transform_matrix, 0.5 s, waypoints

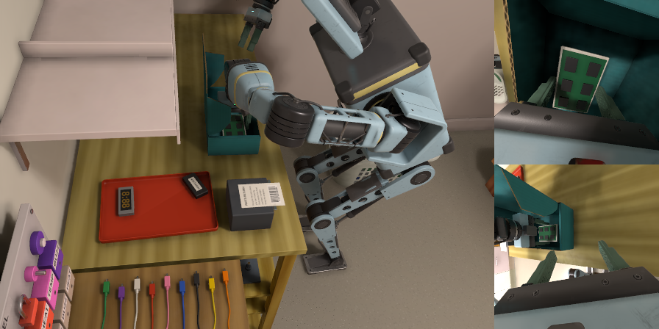R 416 -223 166, 39 45 -81, 19 -89 -41, 80. L 477 15 26, 0 0 -100, 100 -2 0, 74. Base. Camera 647 980 936, -16 -65 -74, -99 14 9
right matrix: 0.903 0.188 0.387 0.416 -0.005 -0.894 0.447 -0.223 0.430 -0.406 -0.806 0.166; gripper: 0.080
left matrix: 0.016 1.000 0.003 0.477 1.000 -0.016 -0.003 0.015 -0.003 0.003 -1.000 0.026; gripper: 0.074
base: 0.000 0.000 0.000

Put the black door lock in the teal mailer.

right matrix: 0.903 0.188 0.387 0.416 -0.005 -0.894 0.447 -0.222 0.430 -0.406 -0.806 0.166
left matrix: 0.016 1.000 0.002 0.477 1.000 -0.016 -0.004 0.015 -0.004 0.002 -1.000 0.036; gripper: 0.084
